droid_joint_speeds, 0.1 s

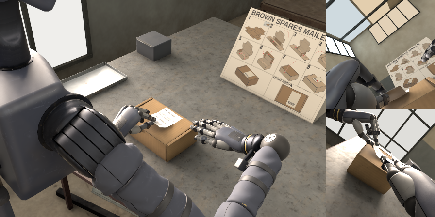R joints 26 42 -19 87 106 -85 -73, 481 -217 778, -3 41 -91, 2 91 41, 29, tips 55 104 74, 27 144 97, 4 153 102, -18 144 97, -40 123 85. L joints -4 12 -62 117 -90 -60 78, 417 -16 823, 88 -3 -47, -47 1 -88, 0, tips 16 -39 124, 17 -51 125, 6 -45 63, -10 -43 56, -22 -41 51. Torso joints 587. Base. Camera -195 -682 1565, 56 56 -61, 72 -70 1

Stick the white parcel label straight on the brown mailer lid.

[0.00, 0.00, 0.00, 0.01, 0.00, 0.00, 0.00, 0.69, 0.000, 0.000, 0.000, 0.000, 0.000, 0.000, 0.000, 0.000, 0.000, 0.000, 0.000, 0.000, 0.000, 0.000, 0.000, -0.01, -0.10, 0.01, 0.01, -0.01, -0.04, -0.11, 1.00, 0.000, 0.000, 0.000, 0.000, 0.000, 0.000, 0.000, 0.000, 0.000, 0.000, 0.000, 0.000, 0.000, 0.000, 0.000, 0.001, 0.000, 0.000, 0.00]
